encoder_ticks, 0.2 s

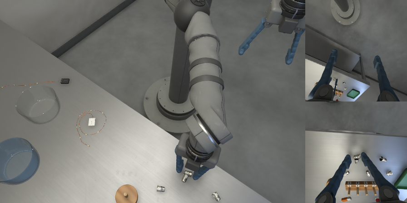R joints 80 -15 79 31 -49 -99 50, 739 -248 31, 5 -4 -100, 58 81 0, 35. L joints 93 23 -80 100 139 -125 94, 489 45 203, 0 0 -100, 47 88 0, 124. Camera 897 -393 692, -53 11 -84, 20 98 0
2959,1882,2947,2398,1491,921,2622,35,3106,2312,1137,3187,3625,625,3114,124

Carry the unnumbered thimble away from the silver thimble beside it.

2950,1892,2946,2374,1485,935,2675,35,3106,2312,1137,3187,3625,625,3114,124
